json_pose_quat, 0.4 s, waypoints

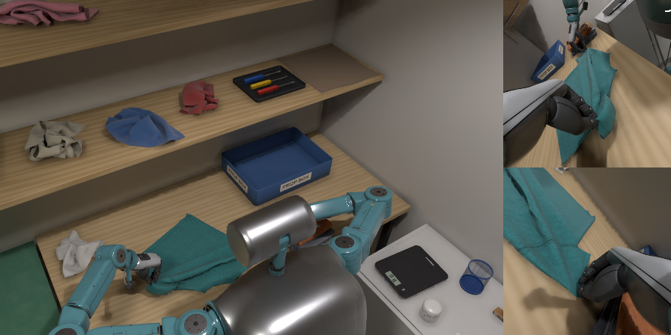R 427 -204 16, 0 0 -100, 94 34 0, 1, tips 16 40 124, 21 56 125, 4 55 125. L 445 231 69, 0 0 -100, -21 98 0, 0, tips 15 -39 124, 21 -50 126, 5 -49 125. Base. Camera -444 472 1311, 63 -43 -65, -53 -84 4
{"right": {"position": [0.427, -0.204, 0.016], "rotation": [0.000, -0.575, -0.818, -0.002], "gripper": 0.001, "thumb": [0.016, 0.040, 0.124], "index": [0.021, 0.056, 0.125], "middle": [0.004, 0.055, 0.125]}, "left": {"position": [0.445, 0.231, 0.069], "rotation": [0.000, -0.107, 0.994, -0.002], "gripper": 0.000, "thumb": [0.015, -0.039, 0.124], "index": [0.021, -0.050, 0.126], "middle": [0.005, -0.049, 0.125]}, "base": [0.000, 0.000, 0.000]}

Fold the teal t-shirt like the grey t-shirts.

{"right": {"position": [0.427, -0.205, 0.014], "rotation": [0.001, -0.574, -0.819, -0.001], "gripper": 0.002, "thumb": [0.015, 0.039, 0.124], "index": [0.022, 0.057, 0.125]}, "left": {"position": [0.442, 0.235, 0.035], "rotation": [0.000, -0.108, 0.994, -0.002], "thumb": [0.020, -0.074, 0.106], "index": [0.019, -0.026, 0.113], "middle": [0.005, -0.037, 0.118]}}
